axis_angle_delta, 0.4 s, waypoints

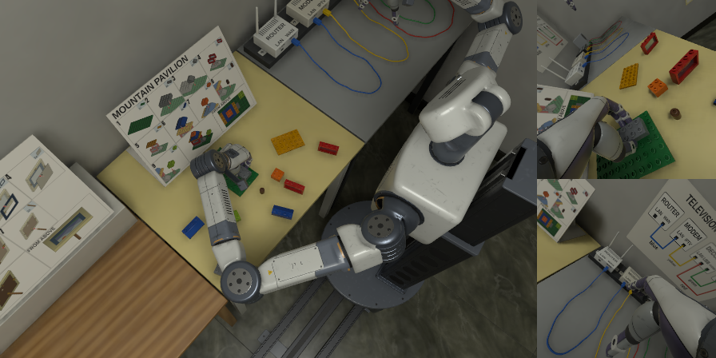R 401 -400 255, 0 0 -100, 100 0 0, 96, tips 15 -12 123, 21 106 124, 4 106 125, -13 107 122, -28 104 102. L 518 182 30, 0 0 -100, 3 100 0, 26, tips 15 -26 124, 24 -66 125, 6 -67 125, -10 -42 56, -22 -41 51. Base. Camera 148 585 1252, 21 -32 -92, -83 -56 0

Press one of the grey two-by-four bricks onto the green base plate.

right position: 0.0 0.0 0.0
left position: 0.0 0.0 -0.9; gripper: 1.1; thumb: 0.4 -3.1 -1.2; index: -0.2 1.5 -0.5; middle: -0.1 1.3 -0.5; ring: 0.0 -0.1 0.0; little: 0.0 0.0 0.0
base: 0.0 0.0 0.0
